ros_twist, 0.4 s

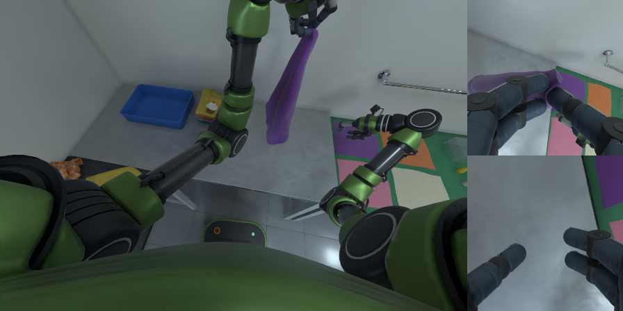R 565 -450 201, 38 11 -92, -24 -95 -21, 32, tips 0 -25 146, 12 24 146, -12 24 147. L 588 -145 582, 61 -38 -70, -4 -89 45, 0, tips 0 10 146, 12 -5 147, -12 -5 146. Base. Head 5 62. Camera 99 3 784, 46 4 -88, 9 -100 0

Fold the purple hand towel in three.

right_twist: {linear: {x: 0.000, y: 0.000, z: 0.000}, angular: {x: 0.00, y: 0.00, z: 0.00}}
right_gripper: {position: 0.032}
right_thumb: {thumb_x: 0.000, thumb_y: 0.000, thumb_z: 0.000}
right_index: {index_x: 0.000, index_y: 0.000, index_z: 0.000}
right_middle: {middle_x: 0.000, middle_y: 0.000, middle_z: 0.000}
left_twist: {linear: {x: -0.001, y: -0.006, z: 0.000}, angular: {x: 0.01, y: 0.01, z: 0.00}}
left_gripper: {position: 0.000}
left_thumb: {thumb_x: 0.000, thumb_y: 0.000, thumb_z: 0.000}
left_index: {index_x: 0.000, index_y: 0.000, index_z: 0.000}
left_middle: {middle_x: 0.000, middle_y: 0.000, middle_z: 0.000}
cmd_vel: {linear: {x: 0.000, y: 0.000}, angular: {z: 0.000}}
head: {pan: 0.00, tilt: 0.00}
